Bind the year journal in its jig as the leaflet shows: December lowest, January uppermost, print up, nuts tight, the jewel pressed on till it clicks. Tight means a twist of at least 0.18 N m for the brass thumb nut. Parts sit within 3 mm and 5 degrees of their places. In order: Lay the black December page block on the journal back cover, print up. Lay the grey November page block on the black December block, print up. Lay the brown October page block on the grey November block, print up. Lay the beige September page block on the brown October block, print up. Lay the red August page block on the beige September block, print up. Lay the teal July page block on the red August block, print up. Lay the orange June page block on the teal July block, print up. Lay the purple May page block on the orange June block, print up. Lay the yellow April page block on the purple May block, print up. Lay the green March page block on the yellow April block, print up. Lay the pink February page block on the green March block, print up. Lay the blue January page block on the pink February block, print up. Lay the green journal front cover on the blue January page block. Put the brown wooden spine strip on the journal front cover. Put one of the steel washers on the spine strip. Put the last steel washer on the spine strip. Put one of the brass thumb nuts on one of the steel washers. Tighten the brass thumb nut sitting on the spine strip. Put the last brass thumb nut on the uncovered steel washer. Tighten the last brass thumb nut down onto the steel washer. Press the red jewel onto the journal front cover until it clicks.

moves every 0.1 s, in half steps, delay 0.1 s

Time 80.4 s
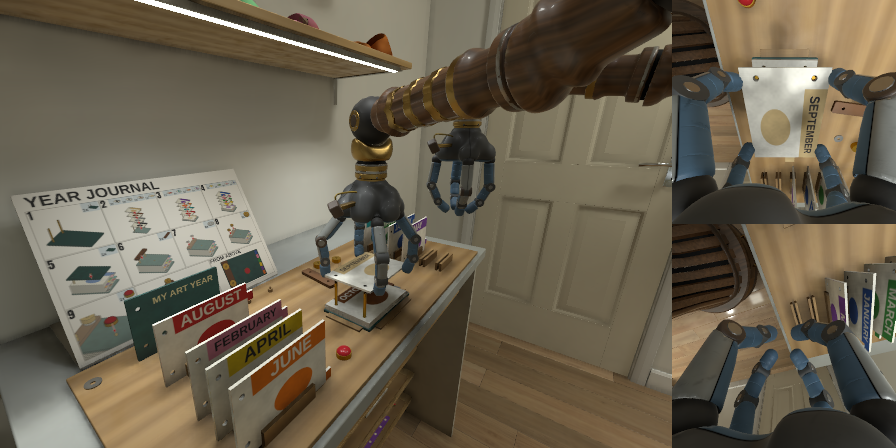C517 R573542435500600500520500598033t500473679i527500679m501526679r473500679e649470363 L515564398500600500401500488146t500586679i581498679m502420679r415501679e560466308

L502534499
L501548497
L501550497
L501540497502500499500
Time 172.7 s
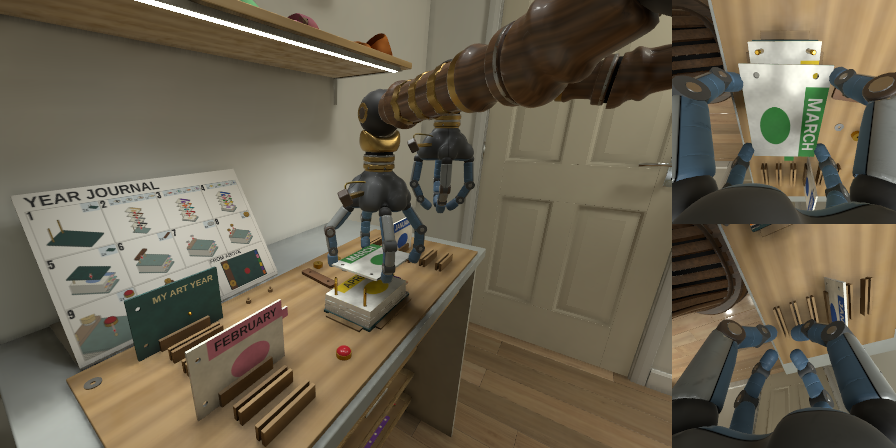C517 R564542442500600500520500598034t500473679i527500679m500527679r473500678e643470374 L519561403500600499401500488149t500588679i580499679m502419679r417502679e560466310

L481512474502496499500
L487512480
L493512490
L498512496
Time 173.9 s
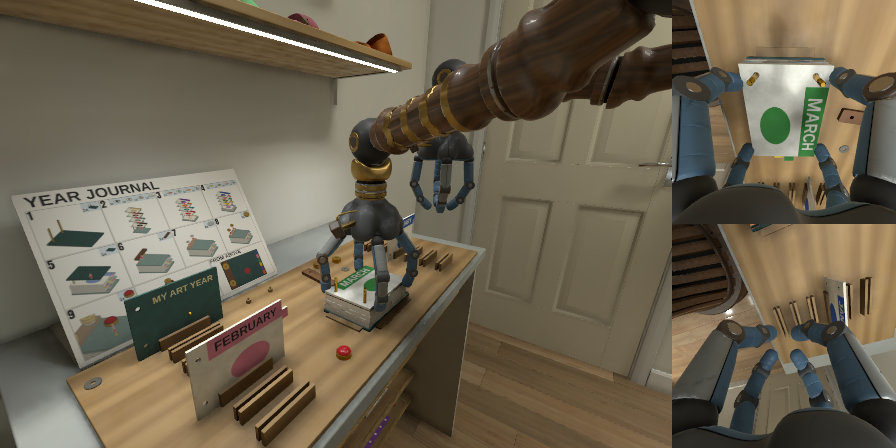C517 R564542442500600500520500598034t500473679i527500679m500527679r473500678e643470374 L516573399500600500401500487149t500588679i580499679m502419679r417502679e558466310

Lt501493500i490504500m496511500r510496500
L500494500t500497500i496503500m496505500r504497500
L500490500t500501500i501500500m500499500r499500500
L501482497t500501500
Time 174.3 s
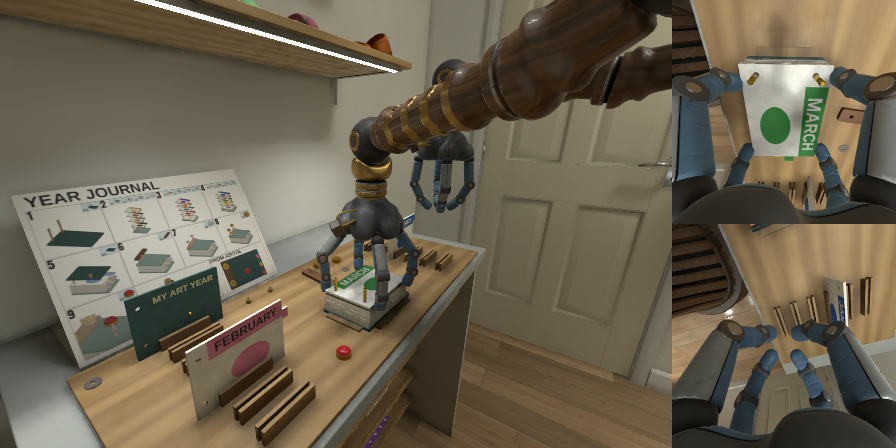C517 R564542442500600500520500598034t500473679i527500679m500527679r473500678e643470374 L516572399500600500401500487150t500588679i580498679m502418679r416503679e558466310

L503466496t500502500i502501500m500498500r498499500
L501456497t500502500i502501500m499498500r498499500
L501470497t500504500i504501500m499496500r496499500
L501488497t500506500i511501500m498491500r491498500
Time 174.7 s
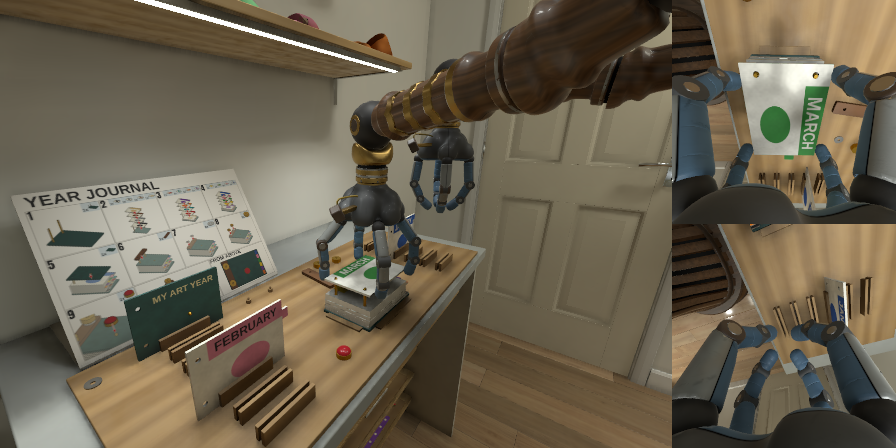C517 R564542442500600500520500598034t500473679i527500679m500527679r473500678e643470374 L516565399500600501401500487155t500591679i583498679m503416679r414502679e559466308

Lt500503500r493498500
Lt500499500i506501500m498495500r496499500
Lr500499500
hold
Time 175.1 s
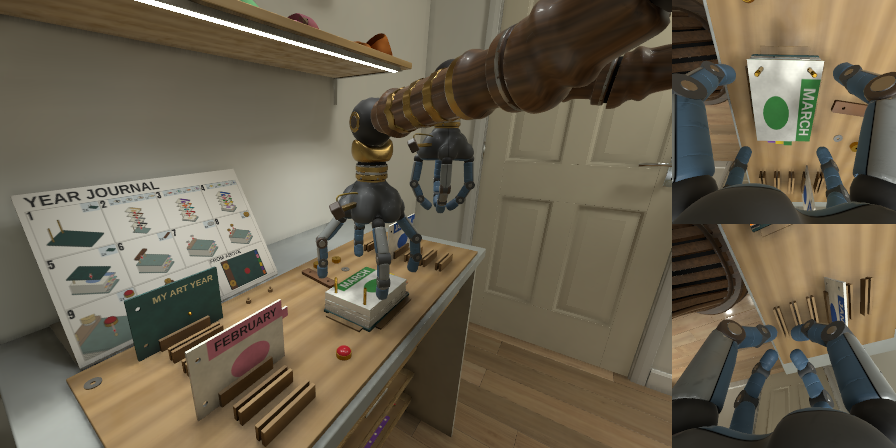C517 R564542442500600500520500598034t500473679i527500679m500527679r473500678e643470374 L516565399500600500401500487166t500594679i593499679m500408679r407501679e559466308

Rt500495500i505500500m500505500r495500501 L501492497t500490500i495500500m500505500r505499500
Rt500489500i511500500m500511500r489500501 L501476497t500487500i490500500m500511500r510500500
Rt500485499i516500500m500516500r484500500 L494460492500494500500i489500500m500511500r511500500
Rt500484499i518500500m500518500r482500500 L483448482500482500500t500495500i489500500m500511500r511500500
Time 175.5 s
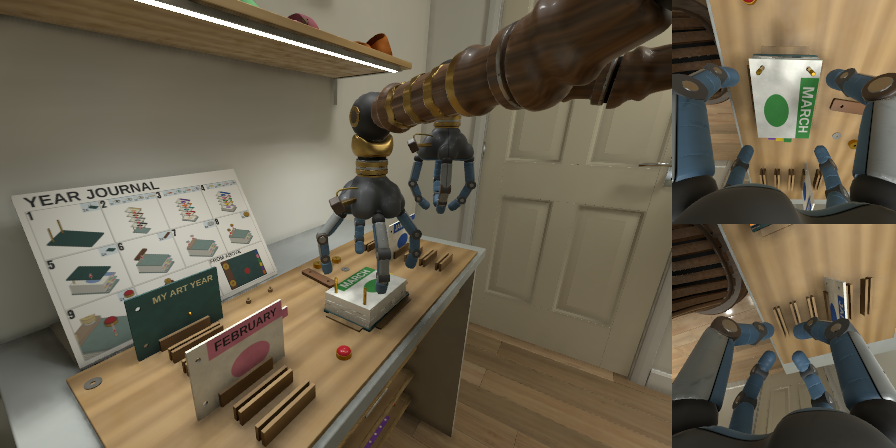C517 R564542442500600500520500598049t500465679i533500679m500533679r467500679e643470374 L515561399500600500401500486147t500582679i586500679m500415679r414500679e560467307

Rt500483500i518500500m500518500r482500500 L472452469500472500500t500497500i489500500m500511500r512500500
Rt500483500i518500500m500518500r482500500 L461466457500462500500t500497500i489500500m500512500r512500500
Rt500483500i518500500m500518500r482500500 L454480452500454500500t500494500i489500500m500512500r512500500
Rt500483500i518500500m500518500r482500500 L453488450500452500500t500492500i488500500m500512500r512500500
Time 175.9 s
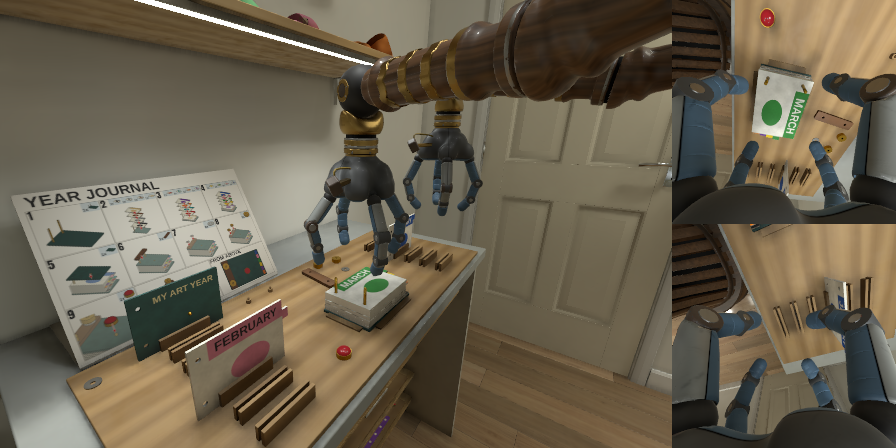C517 R564542442500600500520500598093t500443679i556500679m500556679r444500679e643470374 L508552392500600501407500463129t500578679i572500679m500429679r428500679e561468302

Rt500483500i518500500m500518500r482500500 L452492453500452500500t500492500i488500500m500512500r512500500
Rt500483500i518500500m500518500r482500500 L452492453497452499500t500490500i488500500m500512500r512500500
Rt500483500i518500500m500518500r482500500 L454492452497454499500t500488500i488500500m500512500r512500500
Rt500483500i518500500m500518500r482500500 L454492452500454500500t500488500i487500500m500513500r512500500
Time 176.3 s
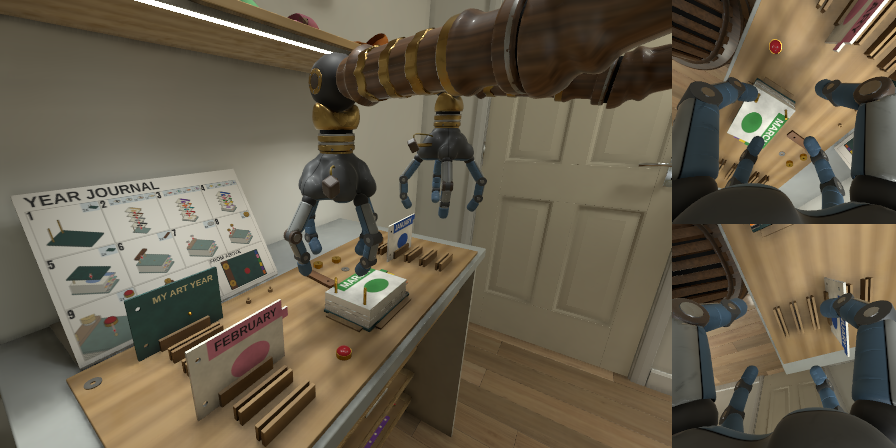C517 R564542442500600500520500598138t500421679i578500679m500578679r422500679e643470374 L498550381500600500427500432103t500566679i558500679m500443679r443500679e560468298

Rt500485500i518500500m500518500r482500500 L456492451500452500500t500488500i487500500m500513500r513500500
Rt500489500 L455492449498452501500t500488500i487500500m500513500r513500500
Rt500493499i506500499r494500499 L455494449498454501500t500487500i487500500m500513500r513500500
Rt500496499 L455498445498454501500t500487500i487500500m500512500r513500500
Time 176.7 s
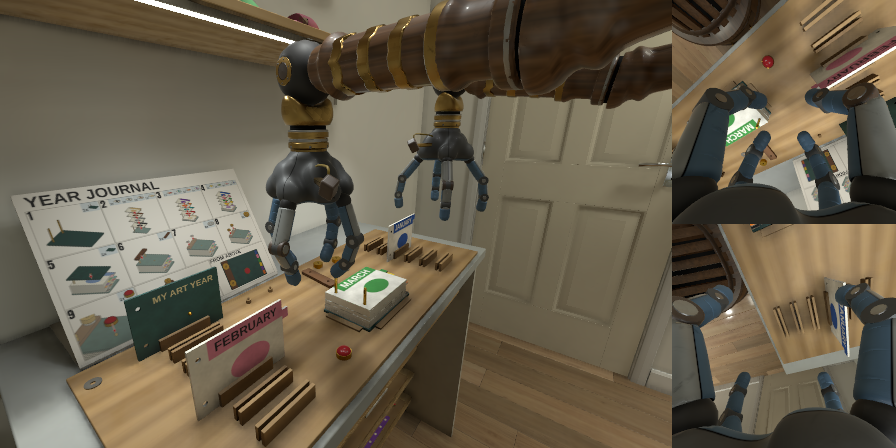C517 R564542442500600500520500598176t500402679i598500679m500598679r402500680e643470374 L488549371500600500456500410071t500550679i542500679m500459679r458500679e560469296

Rt500499500 L459502440498454501500t500487500i494500500m500506500r506500500
Rt500501501 L461506435500454500500t500488499i494500499m500505499r505500499
L466510437501456502500t500494498i489500496m500511496r510500496
Rt500501500 L471514438499462503500t500498500i497500500m500502500r502500500
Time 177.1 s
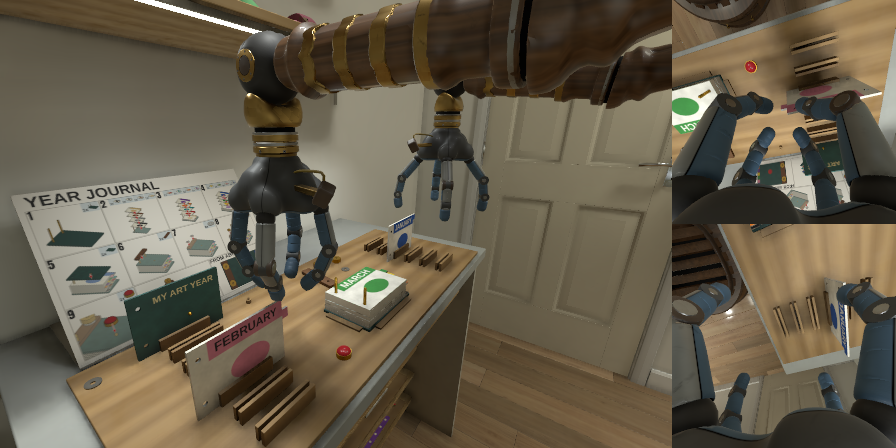C517 R564542442500600500520500598178t500401679i599500679m500599679r401500679e643470374 L478550358500600500490500400045t500533679i532500679m500468679r468500679e559469293

L482514449498470501500t500498500i497500499m500503499r503500499
L487510464500480500500t500491497i490500495m500510495r510500495
L493504479500490500500t500501500i502500500m500498500r499500500
Lt500501501i506500502m500494502r495500502
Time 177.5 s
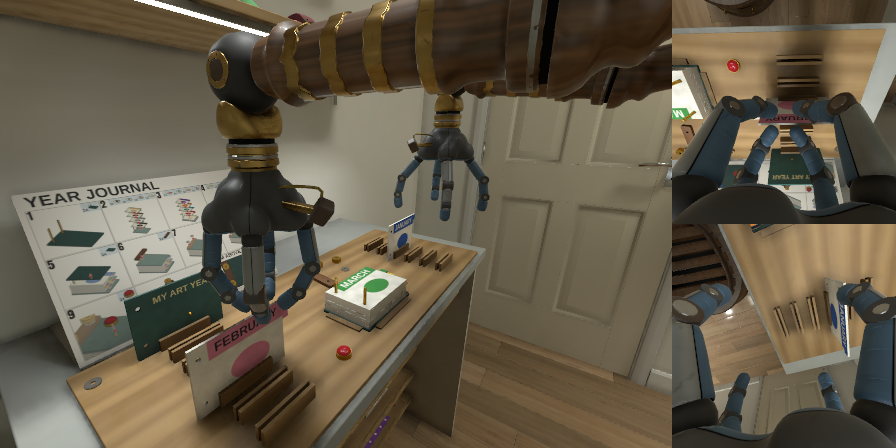C517 R564542442500600500520500598177t500401679i599500679m500599679r401500679e643470374 L474553348500600500510500400035t500529678i525500677m500475677r474500676e560469290

Lt500503502
Lr496500502
L502500499
hold
